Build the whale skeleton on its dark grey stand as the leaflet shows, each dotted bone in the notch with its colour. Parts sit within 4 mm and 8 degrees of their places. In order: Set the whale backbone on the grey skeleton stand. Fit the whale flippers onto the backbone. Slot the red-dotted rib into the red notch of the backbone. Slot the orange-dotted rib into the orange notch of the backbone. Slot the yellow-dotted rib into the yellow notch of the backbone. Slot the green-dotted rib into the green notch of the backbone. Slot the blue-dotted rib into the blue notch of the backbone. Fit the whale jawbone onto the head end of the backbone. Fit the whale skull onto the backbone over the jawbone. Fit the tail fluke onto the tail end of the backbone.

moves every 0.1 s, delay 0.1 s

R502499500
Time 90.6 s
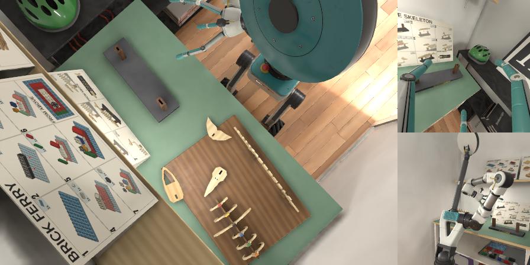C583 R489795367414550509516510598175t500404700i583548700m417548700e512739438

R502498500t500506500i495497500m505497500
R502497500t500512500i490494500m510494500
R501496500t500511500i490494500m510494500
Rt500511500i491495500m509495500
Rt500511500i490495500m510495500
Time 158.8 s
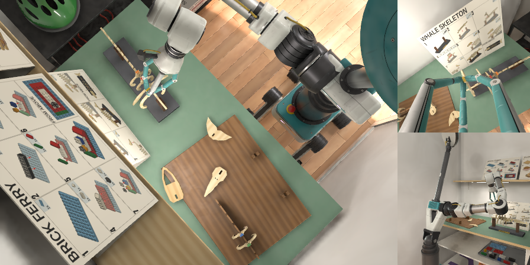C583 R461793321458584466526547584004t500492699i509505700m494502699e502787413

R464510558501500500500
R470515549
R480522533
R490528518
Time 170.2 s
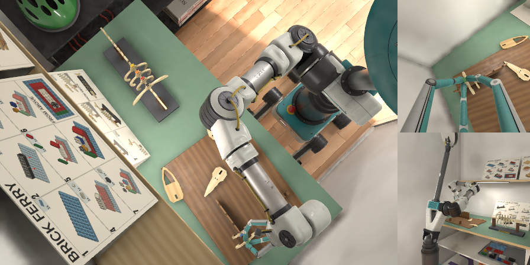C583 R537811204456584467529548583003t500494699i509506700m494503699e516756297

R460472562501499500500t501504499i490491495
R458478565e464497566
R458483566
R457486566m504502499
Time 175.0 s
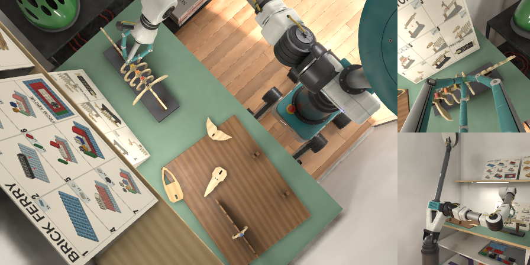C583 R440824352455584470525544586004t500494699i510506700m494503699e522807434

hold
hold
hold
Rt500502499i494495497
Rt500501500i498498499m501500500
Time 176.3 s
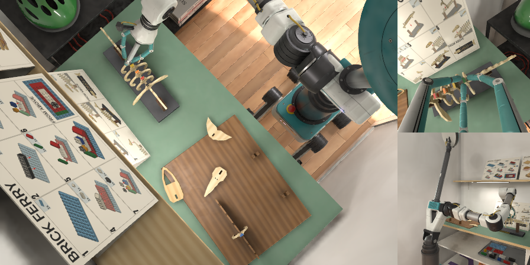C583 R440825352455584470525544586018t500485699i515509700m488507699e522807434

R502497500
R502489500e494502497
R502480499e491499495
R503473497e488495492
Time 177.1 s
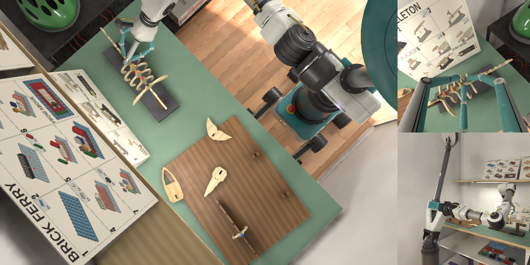C583 R442815350455584470525544586021t500483699i515509699m486508699e517805430

R541486444
R545490438
R546494436
R546495435499500500500
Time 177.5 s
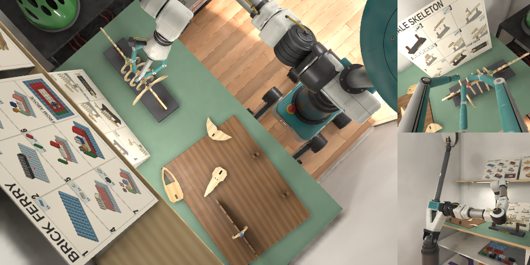C583 R454810332454584470525544586021t500483699i515509699m485508699e510798423

R547497435
R547498435499500499500
R547498435
R546498435499500499500
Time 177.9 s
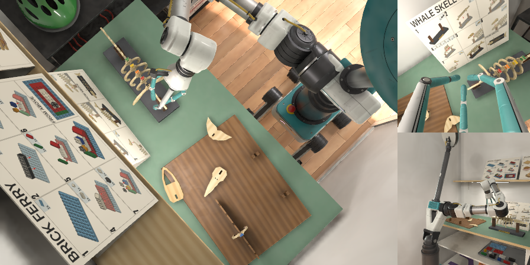C583 R469809309454584470526545586021t500483699i515509699m485508699e499789409

R546499435
R547500435499501499500
R547500435
R547501435
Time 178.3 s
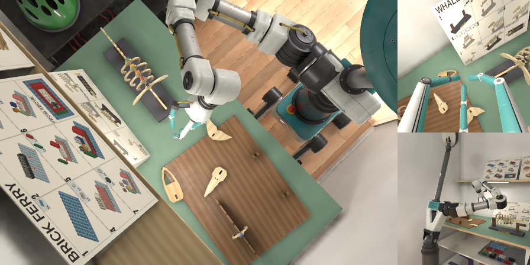C583 R484809286455584470527545585021t500483699i515509699m485508699e489779385

R547501436498500500500
R546502436
R546502436498500499500
R546503435
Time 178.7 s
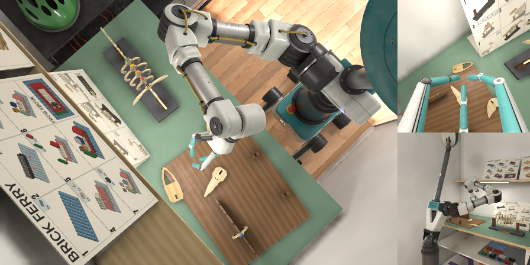C583 R500810263455584469528546584021t500483699i515509699m485508699e486771357

R547504435
R547505436499500500500
R547507436
R546509437
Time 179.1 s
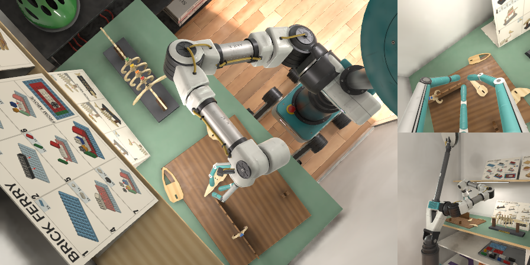C583 R515812241456584469528546584021t500483699i515509699m485508699e492767329

R544511438498500500500e541466451
R540515444e541468459
R535515452e535481464
R528522463
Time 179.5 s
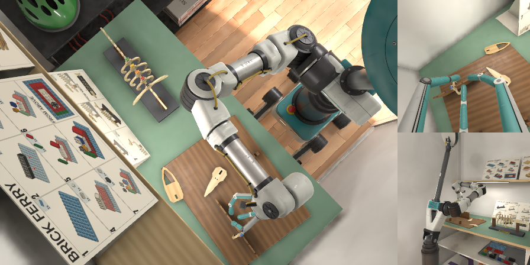C583 R530816219455584469529546584021t500483699i515509699m485508699e505758309

R519525471
R513523483
R509519491
R503514497
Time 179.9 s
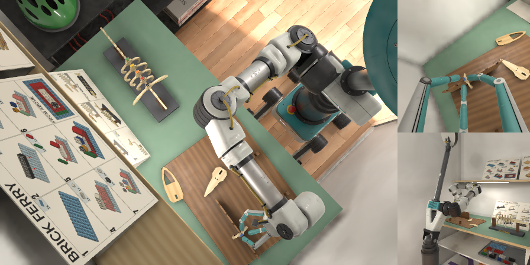C583 R538824208456584468529547584021t500483699i515509699m485508699e512760298

R502507499
hold
hold
hold
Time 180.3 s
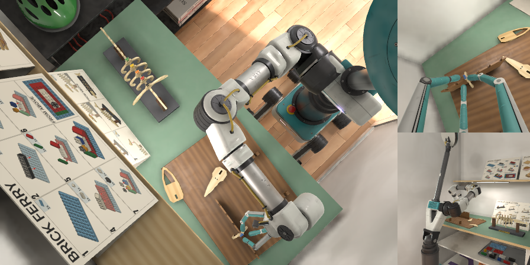C583 R538828207456584468529547583021t500483699i515509699m485508699e512762297

R497505496
R493511493
R493515494
R496515497
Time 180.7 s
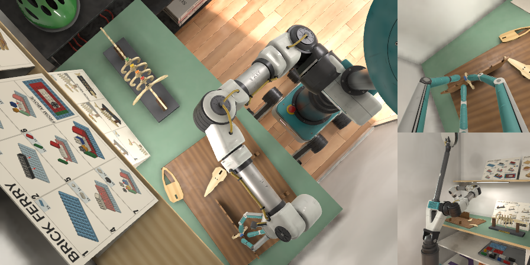C583 R537830205456584468529547583021t500483699i515509699m485508699e512763296

R500512500
R502510500t500503500i498499500m502499500
R502506500t500505500i496498500m504498500
R501504500t500505500i496498500
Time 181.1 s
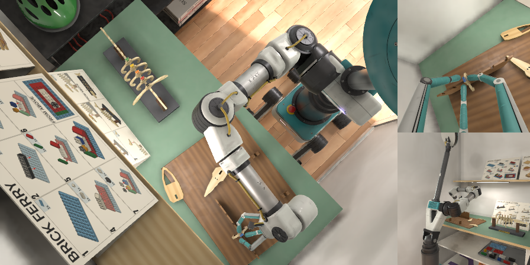C583 R536835205456584468529547583018t500485699i513508699m486508699e511766296

R501501500t500505500i496497500m504498500
Rt500505500i496497500m504498500
Rt500505500i496497500
Rt500501500i499499500m501500500
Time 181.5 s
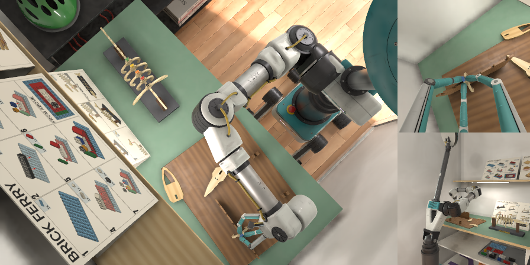C583 R536835205456584468529547583008t500491700i510506700m491505699e511766295

Rt500503498i493496497m505497498
Rt500505498i490495496m508496497
Rt500505498m507497497
Ri492495496m504500498
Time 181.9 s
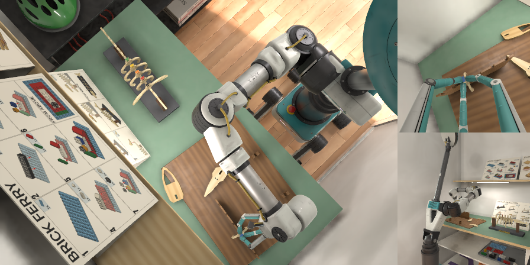C583 R536835205456584468529547583004t500493699i509506700m494502698e511766295

Rm504501499
R502497500
R502490500
R501480500
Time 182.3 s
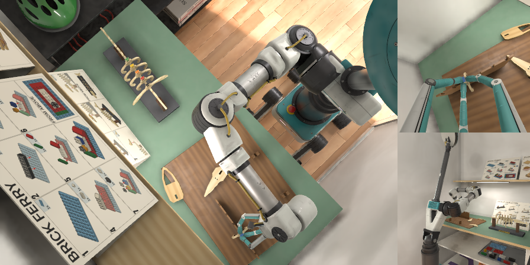C583 R536835205456584468529547583004t500493699i510506699m494503698e511766295

R501467501i492493497m505501499
R499457503
R495450509500500499500
R489446518
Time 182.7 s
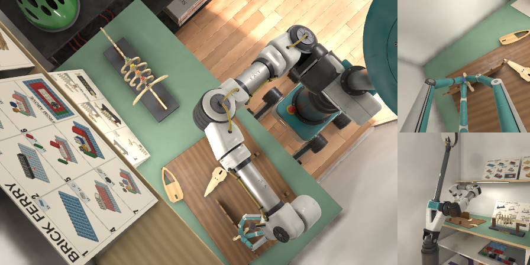C583 R536824205456584468529547583004t500493699i510506700m494503698e512762297

R480450532
R472456545m504502499
R464465556e471488559
R460473562e468495566
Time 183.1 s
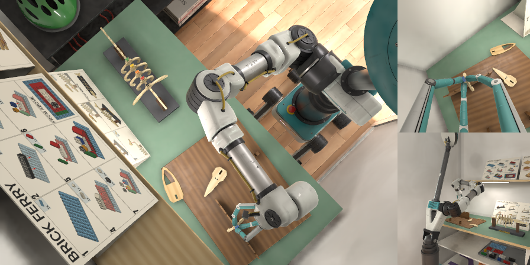C583 R528807217457584467529547583004t500494698i510506700m494503698e507756308

R458479565500499501500i491495497m504497498
R457484566
R457487566
R458489566501500500500
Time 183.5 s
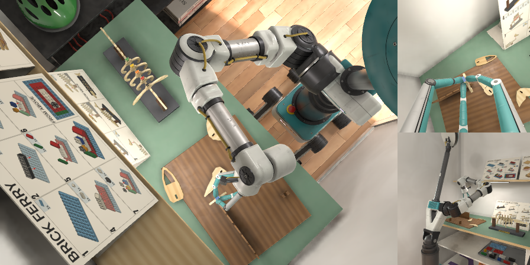C583 R513801239456583466528548583004t500493698i509506700m494502698e497755332

R458492566i493494497m505500499e483520576
R457494566e488523577
R457494567501500500500e493527576
R457495567e497532576
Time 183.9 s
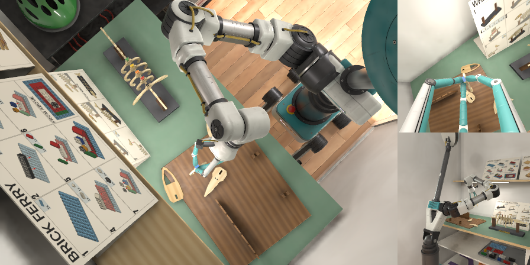C583 R498798263457584466528548583004t500493698i510506700m494502698e490761359

R456496567501499500500e504532574
R457497567
R457497567
R457498567
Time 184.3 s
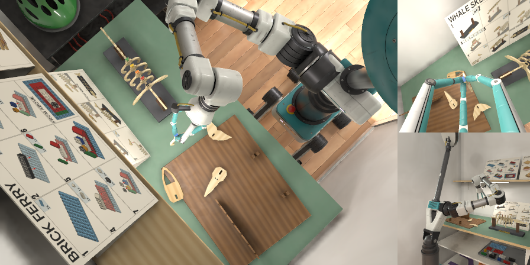C583 R482797286457584466527548584004t500493698i510506700m494502698e491772385

R457499567
R457499567
R457500567501500500500
R457501566
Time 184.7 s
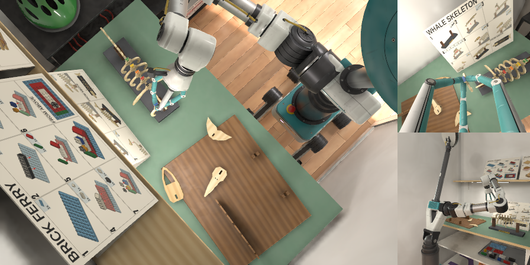C583 R467797310458584466527548584004t500493698i510506700m494502698e497784406

R457503567
R457504567500500501500i493493497m505501499
R457507567
R458510565
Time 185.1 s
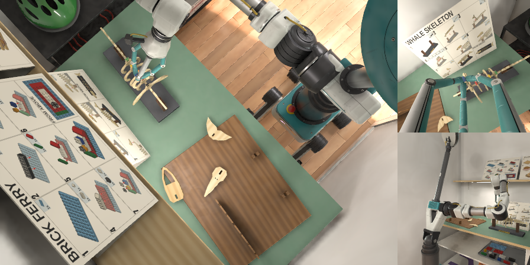C583 R452799333458584466526547584004t500493698i510506700m494503698e506794419

R462515558
R468521550i491495497m504498499e518519518
R478527535
R487531522
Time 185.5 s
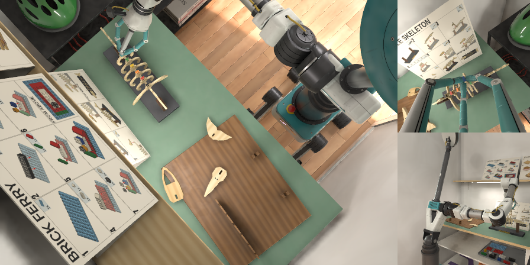C583 R439805353458584466526548584004t500493698i510506700m494502698e514801427

R495530510500499500500
R500526504e511511510
R501517500
R501508499500500501500
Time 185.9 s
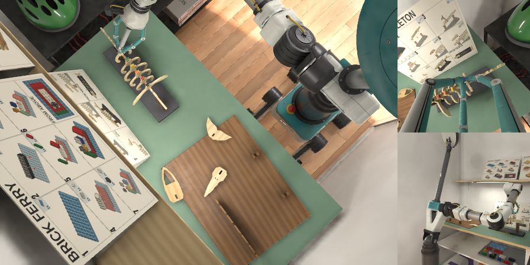C583 R436815357458584465525547584004t500493699i510506700m494502698e519805432

hold
Ri492494497m505500498
R502498500
hold
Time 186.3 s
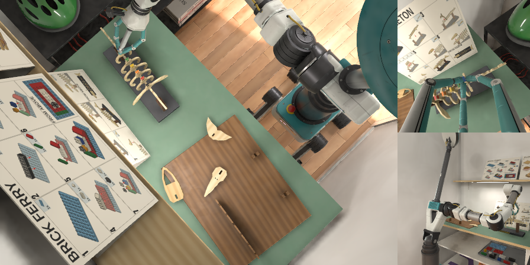C583 R436817357458584465525548584003t500493698i510506700m494502698e520807432

hold
hold
R502497500
hold
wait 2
